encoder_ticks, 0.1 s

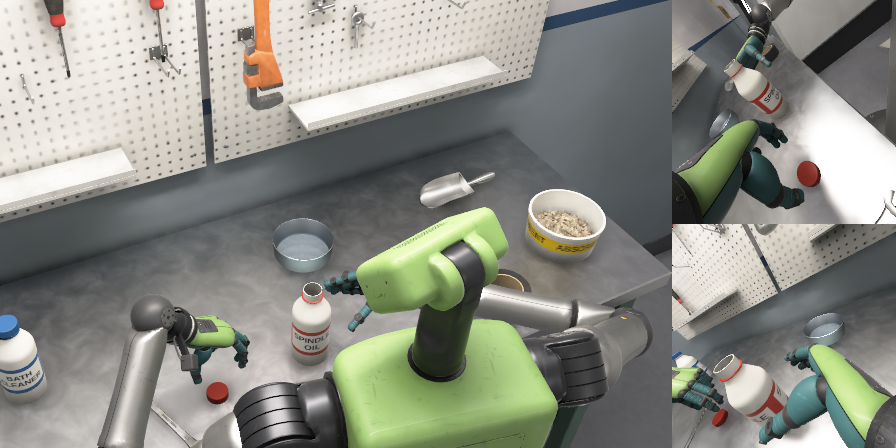R joints 41 50 -63 125 40 -26 93, 444 5 1016, -11 90 -42, 99 12 0, 96, tips 15 -12 123, 21 106 124, 4 106 125, -13 107 122, -28 104 102. L joints 6 46 4 125 83 -94 -39, 378 261 972, 1 0 -100, -28 96 -1, 72, tips 15 -4 125, 24 -90 126, 6 -91 125, -10 -40 66, -21 -39 60. Camera -570 366 2199, 70 -23 -67, -27 -96 5
2512,2620,1328,3467,2507,1751,3108,96,15,-12,123,21,106,124,4,106,125,-13,107,122,-28,104,102,2121,2572,2093,3470,2989,979,1600,72,15,-4,125,24,-90,126,6,-91,125,-10,-40,66,-21,-39,60

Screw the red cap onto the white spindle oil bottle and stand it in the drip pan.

2510,2616,1329,3466,2503,1746,3110,96,15,-12,123,21,106,124,4,106,125,-13,107,122,-28,104,102,2116,2572,2095,3470,2988,981,1598,71,15,-5,125,24,-88,126,6,-88,125,-10,-40,67,-21,-39,60
